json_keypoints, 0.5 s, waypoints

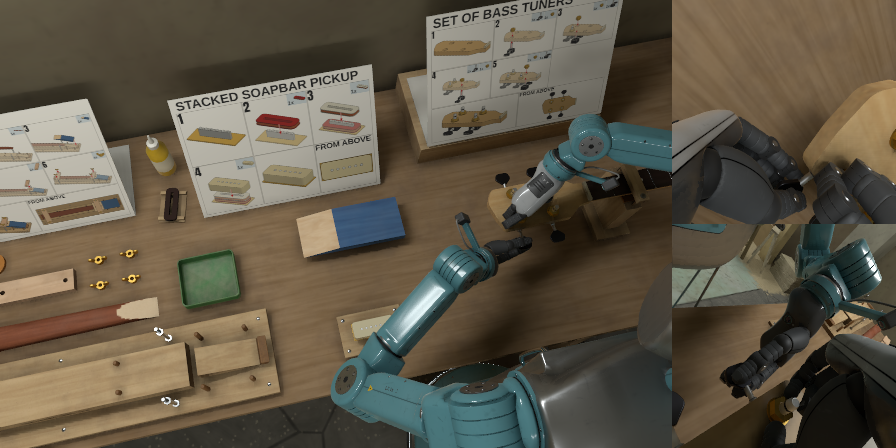R 422 -4 152, -1 2 -100, -41 91 2, 14, tips 18 26 107, 17 68 108, 6 43 74. L 373 -4 132, 18 -98 -7, -5 -8 100, 0, tips 16 -39 124, 24 -55 125, 6 -54 125. Base. Camera 55 451 1273, 36 -7 -93, -20 -98 0
{"right": {"points": [424.1, -6.0, 272.3, 429.3, -19.7, 152.0, 415.5, 11.5, 152.7], "thumb": [17.5, 26.2, 106.7], "index": [17.1, 67.5, 107.9], "middle": [6.2, 43.0, 73.7]}, "left": {"points": [350.7, 113.6, 140.6, 372.1, -4.9, 142.1, 373.2, -3.2, 122.2], "thumb": [15.8, -39.3, 124.1], "index": [24.5, -54.7, 124.8], "middle": [6.1, -53.9, 124.9]}, "base": [0.0, 0.0, 0.000]}

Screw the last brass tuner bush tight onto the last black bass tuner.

{"right": {"points": [422.3, -2.9, 270.0, 432.4, -5.7, 149.8, 406.5, 0.6, 150.4], "thumb": [17.5, 31.2, 106.7], "index": [18.1, 62.5, 107.9], "middle": [6.2, 43.2, 73.3]}, "left": {"points": [350.5, 114.0, 140.6, 371.8, -4.5, 142.4, 373.0, -2.9, 122.1], "thumb": [16.0, -52.1, 119.7], "index": [21.8, -44.6, 120.6], "middle": [5.8, -49.3, 122.8]}, "base": [-0.1, 0.0, 0.000]}
